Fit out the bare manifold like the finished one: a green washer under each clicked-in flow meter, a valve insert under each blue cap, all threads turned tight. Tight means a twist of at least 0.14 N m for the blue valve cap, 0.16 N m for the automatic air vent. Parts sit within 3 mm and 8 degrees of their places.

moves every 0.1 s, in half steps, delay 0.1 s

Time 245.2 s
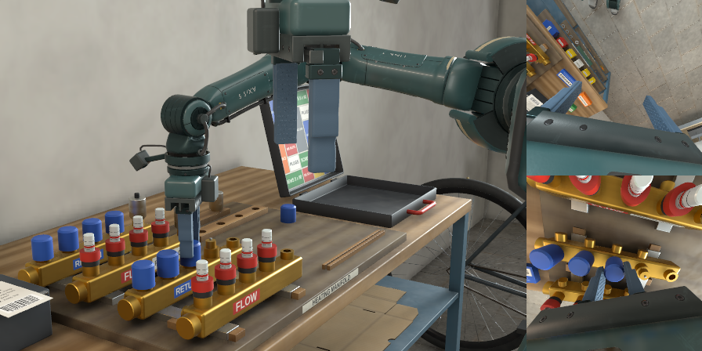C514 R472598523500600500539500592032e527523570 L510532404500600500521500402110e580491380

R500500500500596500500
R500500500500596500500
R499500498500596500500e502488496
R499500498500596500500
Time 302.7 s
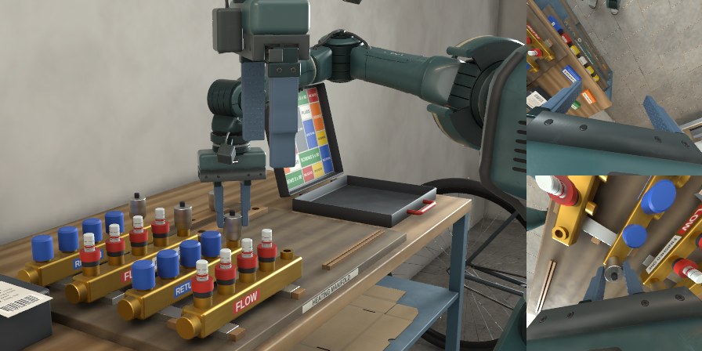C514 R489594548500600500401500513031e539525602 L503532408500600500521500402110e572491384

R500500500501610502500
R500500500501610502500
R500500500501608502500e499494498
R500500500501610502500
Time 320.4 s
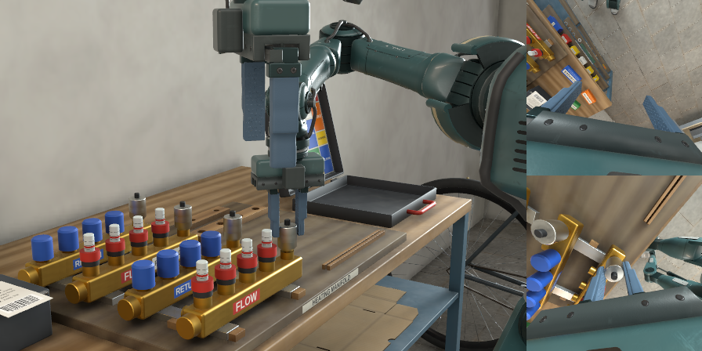C514 R512593533500600500600500508031e539522601 L503532408500600500521500402110e572491384

R498504501501528502500
hold
hold
R500500500500500500500
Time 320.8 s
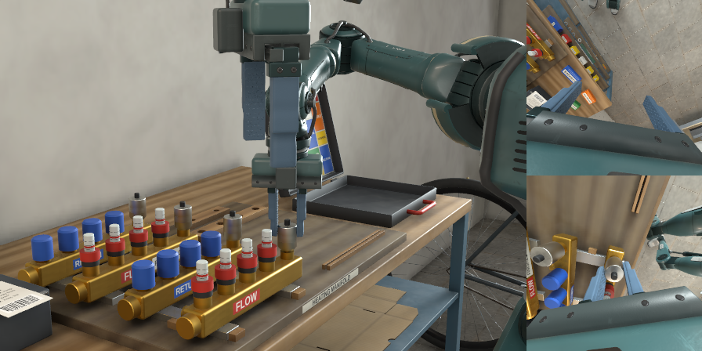C514 R512593533501600500599499490031e539522601 L503532408500600500521500402110e572491384

hold
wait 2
R500502500500496500510
R498504501501490502508
R498506501501466502500
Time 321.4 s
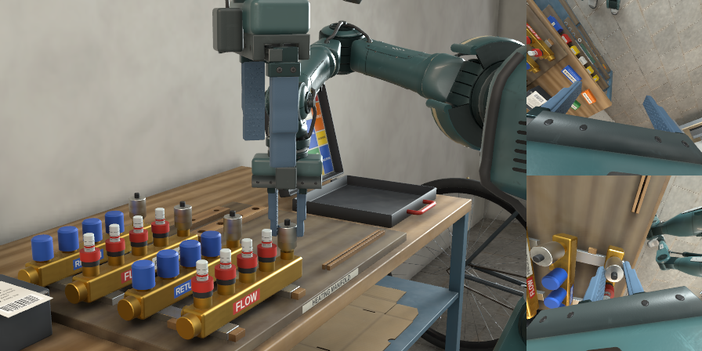C514 R512594533500600500600500493039e539522601 L503532408500600500521500402110e572491384

R500502500500440500500
R503500501499416498500
R503500501500400500500e503498501
R500500500500392500500
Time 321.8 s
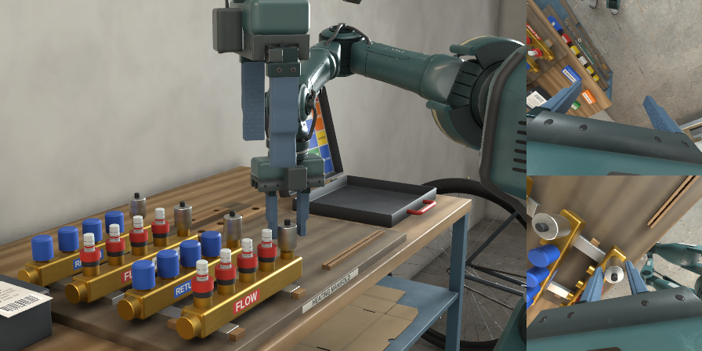C514 R512594533500600500587500550039e539523601 L503532408500600500521500402110e572491384

R499500498500390500500
R500500500502392499500
R500500500500392500500e500498500
R500500500500390500500
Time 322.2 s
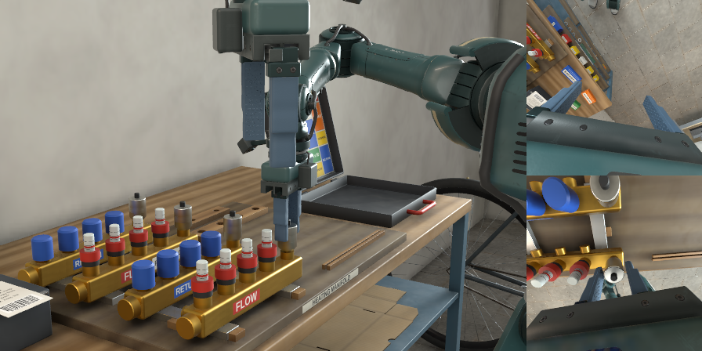C514 R512594533500600500522500598039e539523601 L503532408500600500521500402110e572491384

R500500500500390500500
R500502500502392499500
R498500501500390500500e501500502
R500500500500392500500
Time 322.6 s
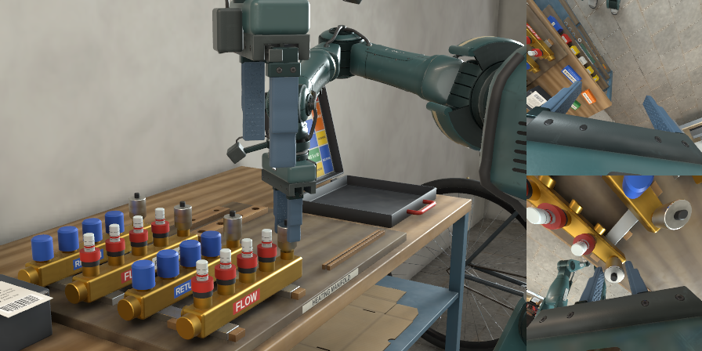C514 R512594533500600500443500582039e539524601 L503532408500600500521500402110e572491384

R500500500500392500500
R500500500500392500500e501500502
R500500500502392499500
R500500500502390499500
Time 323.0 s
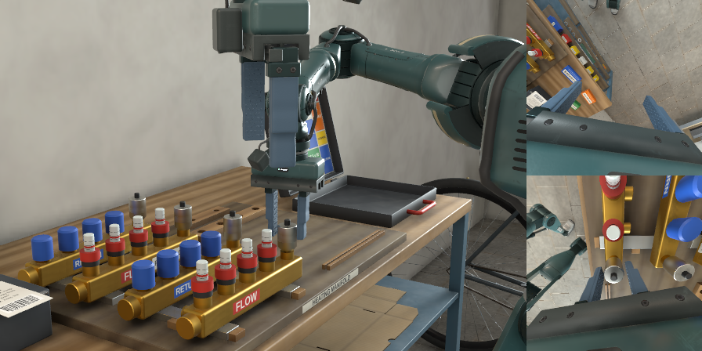C514 R512594533500600500401500514039e539524601 L503532408500600500521500402110e572490384

R500500500500392500500e502498499
R500500500500392500500
R500500500500390500500
R500500500500390500500
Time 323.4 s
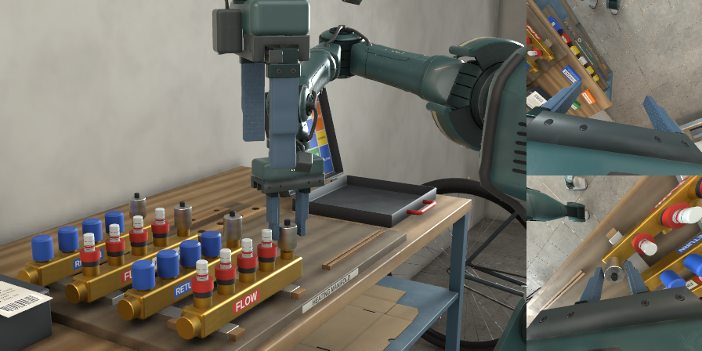C514 R512594533500600500423499437039e539524601 L503532408500600500521500402110e572491384

R500500500502392499500e498500501
R500500500502392499500
R500500500500392500500
R500500500500392500500e501496497
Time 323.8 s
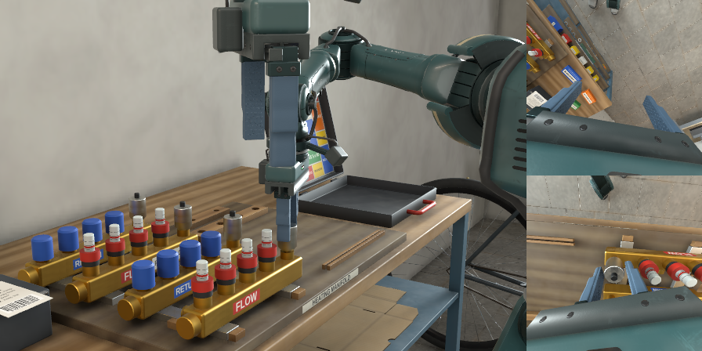C514 R512594533500600500504500400039e539525602 L503532408500600500521500402110e572490384

R500500500502392499500
R500500500502392499500
R500500500502394499500
R498500501500416500500
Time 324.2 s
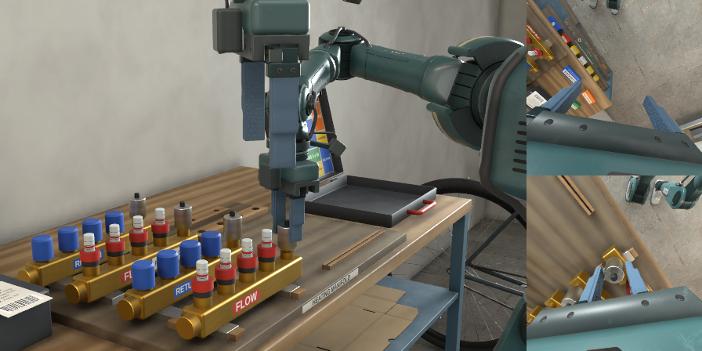C514 R512594533500600500573500432039e539525601 L503532408500600500521500402110e572491384

R500500500500442500485
R500500500500468500500e501496502
R500500500500490500500
R500500500500526500500
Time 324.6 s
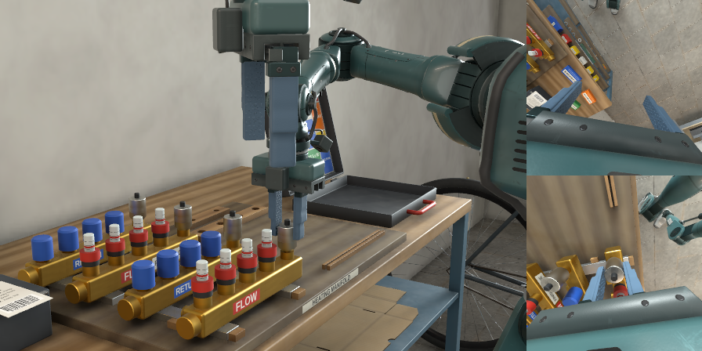C514 R512594533500600500584500446031e539525602 L503532408500600500521500402110e572491384

R500500500500560500500
R500500500500586500500
R500500500500602500500e500496500
R498500501498608501500
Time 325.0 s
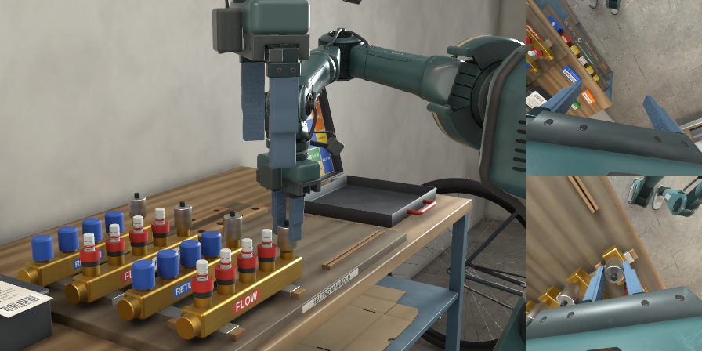C514 R512594533500600500532500405031e539525601 L503532408500600500521500402110e572491384

R498500501498610501500
R498500501500610500500e500498500
R498500501498610501500
R498500501499610503500e503494501
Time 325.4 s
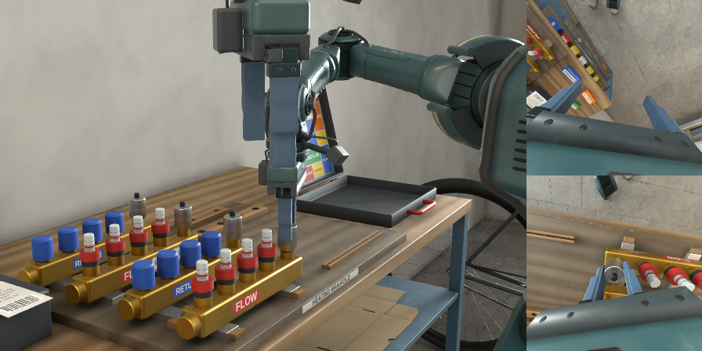C514 R512594533500600500461500408031e539525601 L503532408500600500521500402110e572491384

R498500501501610502500
R498500501499610503500
R498500501499610503500e501498502
R498500501501610502500
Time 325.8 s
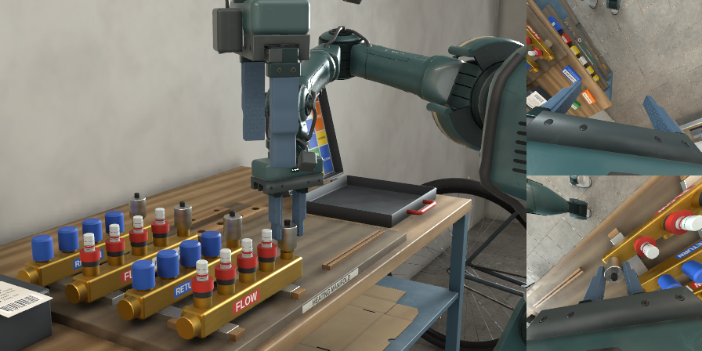C514 R512594533500600500406500466031e539524601 L503532408500600500521500402110e572491384

R498500501501610502500
R498500501501610502500e501498502
R498500501501610502500
R498500501501610502500e500496500
